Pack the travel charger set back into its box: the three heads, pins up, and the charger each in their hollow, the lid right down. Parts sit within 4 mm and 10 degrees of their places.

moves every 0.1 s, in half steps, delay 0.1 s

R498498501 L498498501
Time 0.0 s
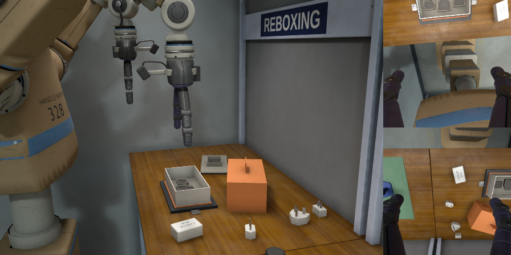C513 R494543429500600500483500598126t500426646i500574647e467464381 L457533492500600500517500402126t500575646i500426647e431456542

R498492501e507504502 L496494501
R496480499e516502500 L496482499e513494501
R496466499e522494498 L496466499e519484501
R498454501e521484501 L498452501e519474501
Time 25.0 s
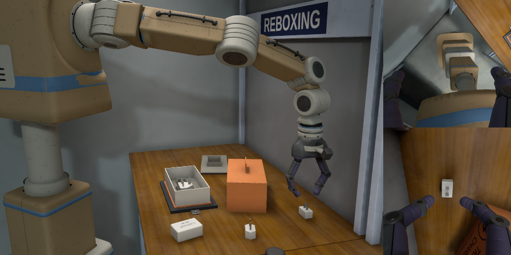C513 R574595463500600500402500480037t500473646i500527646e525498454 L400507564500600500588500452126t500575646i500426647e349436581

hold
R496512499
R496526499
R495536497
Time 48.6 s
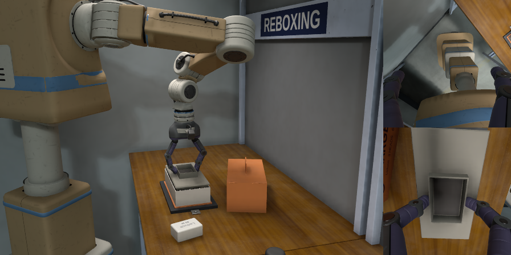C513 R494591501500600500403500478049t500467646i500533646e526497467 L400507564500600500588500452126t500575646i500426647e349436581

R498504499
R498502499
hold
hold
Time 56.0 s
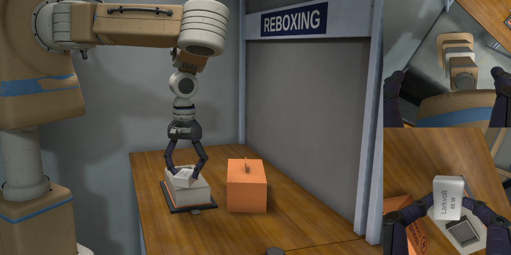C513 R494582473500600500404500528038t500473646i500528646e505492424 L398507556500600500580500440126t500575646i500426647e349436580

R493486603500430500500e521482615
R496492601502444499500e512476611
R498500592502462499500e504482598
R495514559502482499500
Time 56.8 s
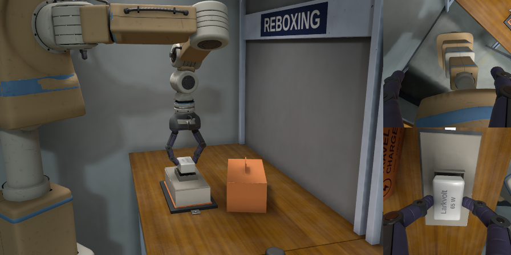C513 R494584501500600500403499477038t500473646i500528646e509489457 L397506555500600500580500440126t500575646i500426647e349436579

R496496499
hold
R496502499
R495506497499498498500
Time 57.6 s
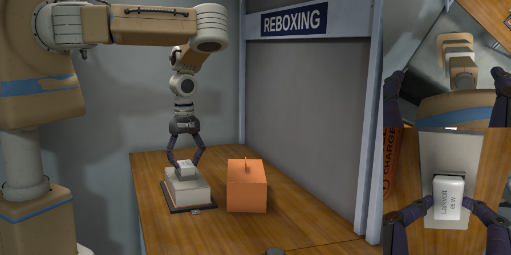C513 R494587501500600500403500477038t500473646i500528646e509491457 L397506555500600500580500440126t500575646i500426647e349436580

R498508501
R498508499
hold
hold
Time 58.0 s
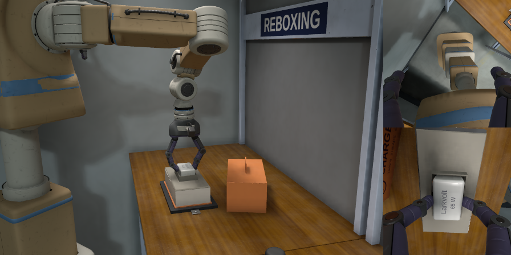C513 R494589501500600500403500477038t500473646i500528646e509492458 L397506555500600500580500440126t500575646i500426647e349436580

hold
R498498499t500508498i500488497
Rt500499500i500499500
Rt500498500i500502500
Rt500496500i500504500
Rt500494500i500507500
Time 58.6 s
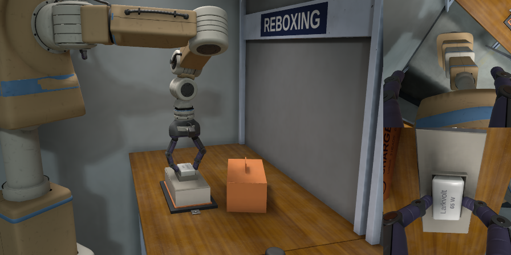C513 R494589501500600500403500477042t500471646i500530646e509492458 L397506555500600500580500440126t500575646i500426647e349436580

Rt500494500
Rt500497500i500503500
hold
R496488501t500512500i500488500
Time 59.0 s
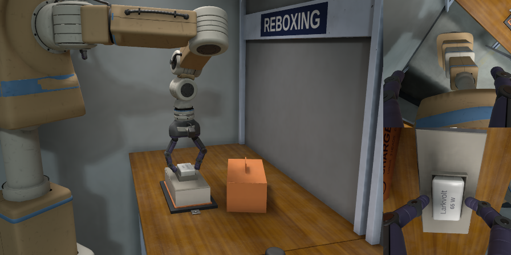C513 R494589501500600500403500477053t500465646i500535646e509492458 L397506555500600500580500440126t500575646i500426647e349436580

R498472501
R510462497t500512500i500488500
R528460495500504500500t500502499i500496499
R556464491500510500500t500503498i500494497
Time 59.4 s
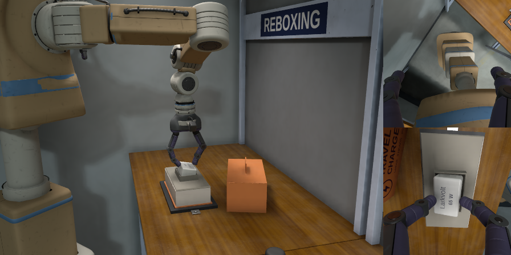C513 R495584501500600500403500477031t500477646i500525647e510490457 L397506555500600500580500440126t500575646i500426647e349436580

R588468486500522500500i500494497
R607472483500530500500t500506499i500489498
R615476481500534500500
R611478482499532498500t500504500
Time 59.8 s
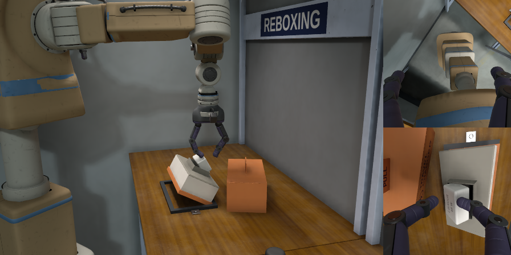C513 R514578498499600500400499493023t500480644i500520645e510487450 L397506555500600500580500440126t500575646i500426647e349436580

R603478484499528498500t500504499i500495499e500486516
R588482486499522498500t500505499i500494499
R562488491t500497501i500504502
R533494493499504496500t500501500i500498500
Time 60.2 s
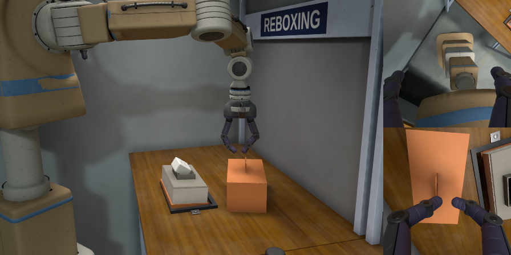C513 R535575495499600500401499511011t500486644i500513644e510485452 L397506556500600500580500440126t500575646i500426647e349436580

R512496497t500495502i500505502
hold
Ri500504502
hold
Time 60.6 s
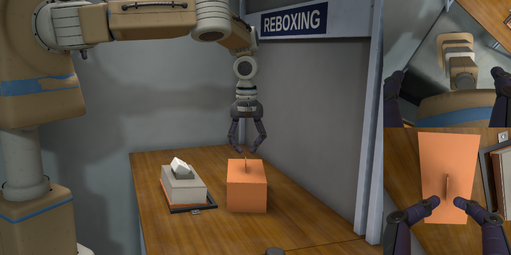C513 R538575494500600500401500512020t500481646i500518646e510485453 L397506555500600500580500440126t500575646i500426647e349436580

hold
R480496503500498500500t500494500i500506500
R464496504t500482500i500518500
R452496505501496502500t500471500i500529500
R448496506501492502500t500465500i500536500
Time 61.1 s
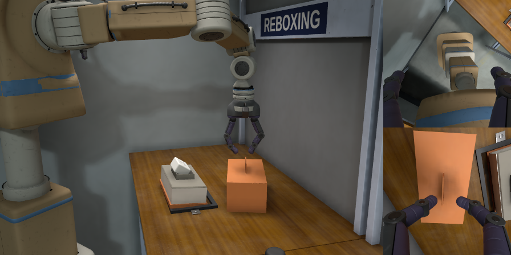C513 R535575495500600500401500511034t500474646i500524647e510485452 L398506556500600500580500440126t500575646i500426647e349436580

R446498506501488504500t500470500i500531500
R448498506501486504500t500483500i500520499
R448498506500486506500t500493500
R448496506500486506500e500490506
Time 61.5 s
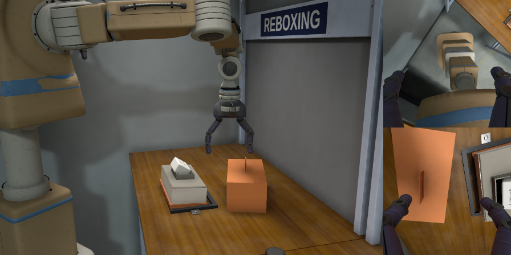C513 R525575496498600500400498504109t500436647i500562648e510485449 L397506555500600500580500440126t500575646i500426647e349436580

R446496506499484504500e500484508
R446496506499484504500
R448496506499484504500
R448496508500484506500
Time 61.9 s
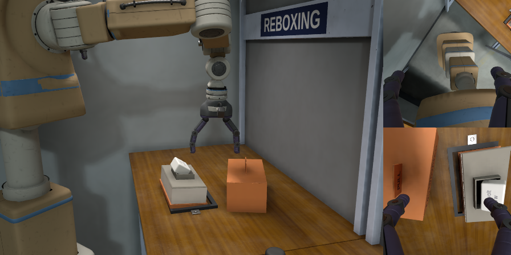C513 R514575498495600499400495493113t500434647i500565647e510483450 L397506555500600500580500440126t500575646i500426647e349436580

R448498506500486506500
R448498506499486504500
R450500505501488504500
R450504505501490504500
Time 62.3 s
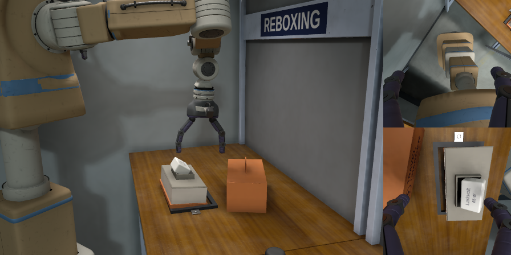C513 R504575499492600498402492482113t500434647i500565647e510483452 L397506555500600500580500440126t500575646i500426647e349436580

R454512506
R464516504499496502500
R473516501
R484514500
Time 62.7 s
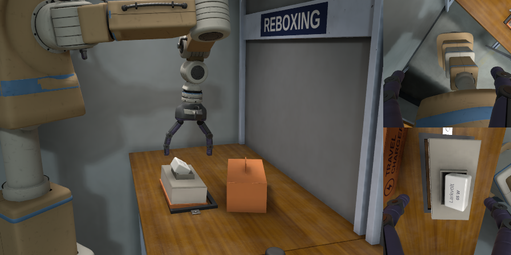C513 R495578500490599498403490477113t500434647i500565647e510485455 L397506555500600500580500440126t500575646i500426647e349436580

R490514501
R492514500
R493516498
R495516497
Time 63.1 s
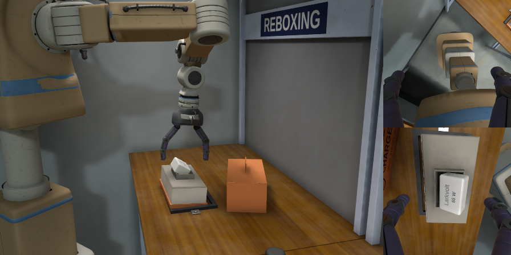C513 R493581501490599497403489477113t500434647i500565647e510487456 L397506555500600500580500440126t500575646i500426647e349436580

R496514499
R496514499
hold
R496500499
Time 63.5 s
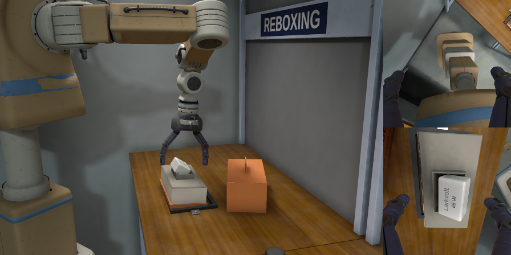C513 R493585500490599497403489477113t500434647i500565647e509489457 L397506555500600500580500440126t500575646i500426647e349436580

hold
hold
R496512499
R494530500
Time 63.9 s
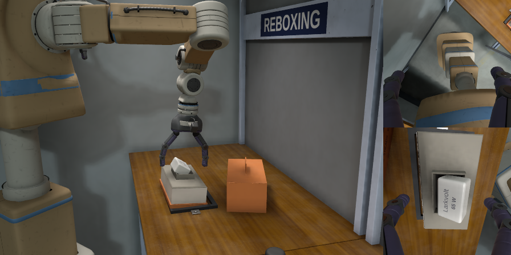C513 R493586500490599497403489477113t500434647i500565647e509489457 L397506555500600500580500440126t500575646i500426647e349436580

R493544498501500498500
R493546498t500505500i500496500
R493538498
R493526498i500496500
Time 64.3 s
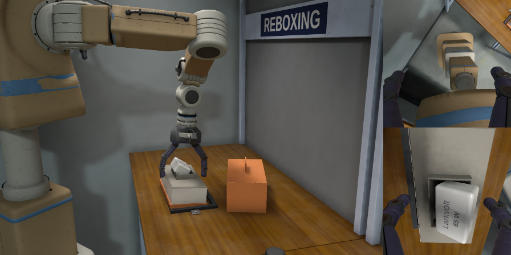C513 R492595500490599498403490477109t500437647i500563647e509494459 L397506555500600500580500440126t500575646i500426647e349436580

R495512497t500502500i500496500
Ri500496500
Rt500502499i500496500
Rt500502499i500495500
Rt500503500i500500499
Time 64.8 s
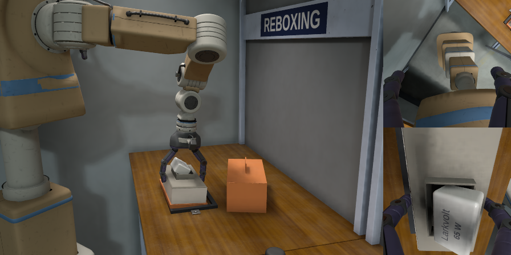C513 R491598500490600498403490477100t500441646i500558647e509497459 L397506555500600500580500440126t500575646i500426647e349436580

Rt500503500i500501500
Rt500504500
Rt500500501i500496501
Rt500503501i500489501
R500496500t500507501i500484501
R504496501t500509501i500485501
R509496502t500510500
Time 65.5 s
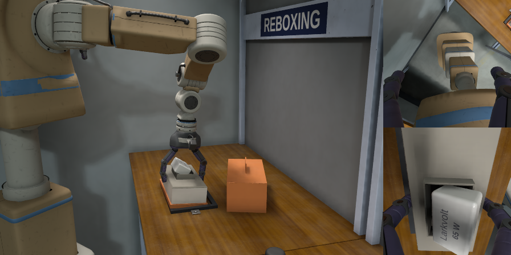C513 R492598500491600498403490477096t500443647i500556647e509496459 L397506555500600500580500440126t500575646i500426647e349436580

R509496504500502500500i500486500
R509496504
R507496504
R501498502501500496500
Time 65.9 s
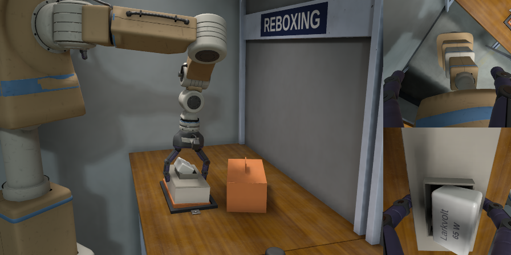C513 R494598501490600498403490478094t500444646i500555647e509496459 L398506555500600500580500440126t500575646i500426647e349436580

R496500501502500493500
R494500500502500491500
R494500500502500491500
R491502498502500491500
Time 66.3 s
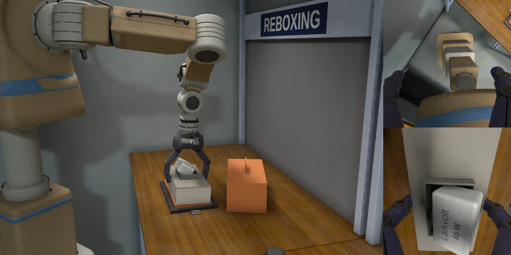C513 R494598501495600499403494478094t500445646i500556647e509497459 L397506555500600500580500440126t500575646i500426647e349436580

R491502498502500491500
hold
hold
hold
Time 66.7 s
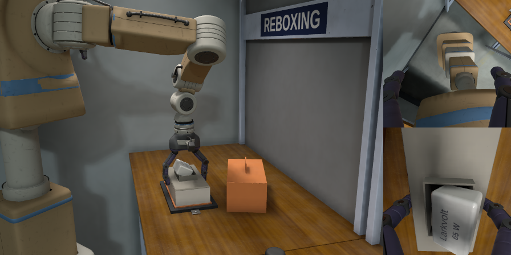C513 R494599501500600500403500478094t500444646i500555646e508497460 L397506555500600500580500440126t500575646i500426647e349436580

Rt500505501i500493501
Rt500500501i500500501
Rt500498500i500502500
Rt500496500i500504500
Rt500493500i500507500
Rt500494500
Ri500503500
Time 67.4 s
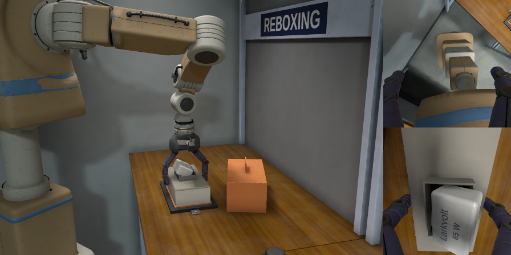C513 R494599501500600500403500478104t500439646i500560647e508497460 L397507555500600500580500440126t500575646i500426647e349436580

hold
R498486499
R498464499t500501500
R498440501498506499500
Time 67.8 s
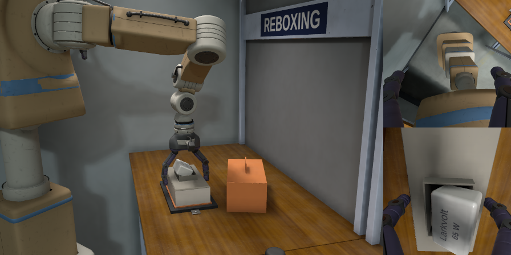C513 R494599501500600500403500478110t500436646i500563647e509497460 L397506555500600500580500440126t500575646i500426647e349436580

R498418501495518497500
R499426502489536499500
R501456502482556501500e495466543
R503482503476570502500e490470561
